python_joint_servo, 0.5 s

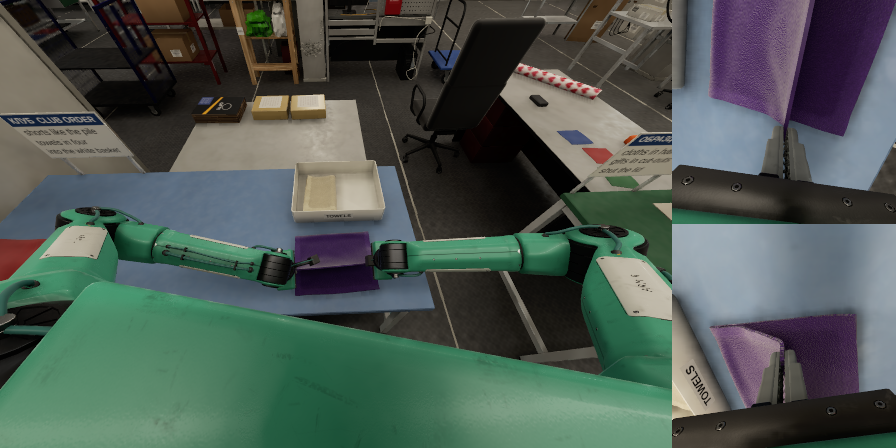R joints 66 30 -110 112 -147 63 -2, 473 -53 80, 34 16 -93, -91 -20 -37, 4. L joints 51 51 -102 127 20 -76 18, 397 206 83, 38 4 -92, -89 -26 -38, 3. Torso joints 803. Base. Head 10 55. Camera 126 13 783, 56 10 -82, 17 -98 0
right.servo_j([1.150, 0.518, -1.927, 1.948, -2.557, 1.095, -0.033])
right.gripper.move(0.004)
left.servo_j([0.897, 0.887, -1.789, 2.217, 0.347, -1.327, 0.306])
left.gripper.move(0.003)
torso.move(0.803)
base.move(0.000, 0.000, 0.000)
head.move(0.176, 0.959)

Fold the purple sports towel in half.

right.servo_j([1.089, 0.534, -1.948, 1.970, -2.686, 1.105, 0.022])
right.gripper.move(0.005)
left.servo_j([0.827, 0.863, -1.818, 2.210, 0.217, -1.347, 0.365])
left.gripper.move(0.006)
